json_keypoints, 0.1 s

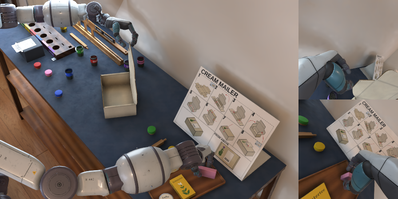R 946 -436 39, 13 -15 -98, 78 62 1, 35, tips 22 36 151, 30 91 154, 6 91 154. L 872 303 182, 0 -88 -47, -100 0 0, 24, tips 21 -36 153, 29 -80 154, 6 -80 154. Base. Camera 454 -1179 1324, 24 66 -71, 94 -34 0
{"right": {"points": [930.5, -418.7, 157.0, 924.7, -453.3, 38.9, 967.9, -419.0, 39.7], "thumb": [22.3, 35.6, 151.4], "index": [29.5, 91.0, 153.7], "middle": [6.2, 91.3, 153.6]}, "left": {"points": [872.0, 408.5, 238.5, 850.3, 302.6, 181.9, 894.3, 302.7, 181.9], "thumb": [21.0, -35.5, 152.8], "index": [29.4, -79.9, 154.4], "middle": [5.8, -80.0, 153.9]}, "base": [0.0, 0.0, 0.000]}

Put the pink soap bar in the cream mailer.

{"right": {"points": [919.4, -414.4, 152.3, 931.2, -461.1, 38.6, 969.1, -416.7, 39.3], "thumb": [21.3, 30.6, 153.4], "index": [29.5, 89.0, 154.7], "middle": [6.2, 89.1, 154.6]}, "left": {"points": [872.2, 408.4, 237.0, 850.3, 302.5, 180.4, 894.7, 302.7, 180.3], "thumb": [21.0, -35.3, 152.8], "index": [29.4, -80.0, 154.5], "middle": [5.8, -80.1, 153.9]}}
